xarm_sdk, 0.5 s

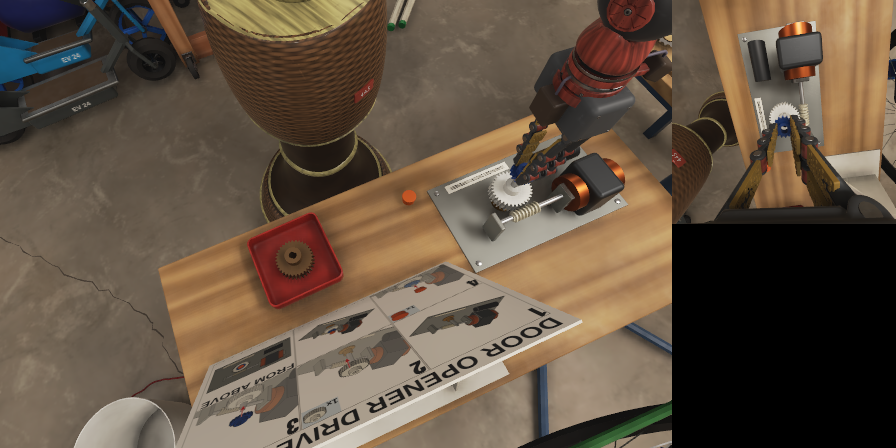R 576 -49 127, 1 0 -100, 87 -50 1, 20. Camera 601 -447 643, -31 24 -92, 73 68 -7
arm.set_servo_cartesian([576.2, -48.9, 127.1, 179.7, -0.4, 60.2])
arm.set_gripper_position(128)

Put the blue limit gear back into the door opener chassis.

arm.set_servo_cartesian([576.5, -50.5, 125.1, 179.7, -0.3, 60.2])
arm.set_gripper_position(1)
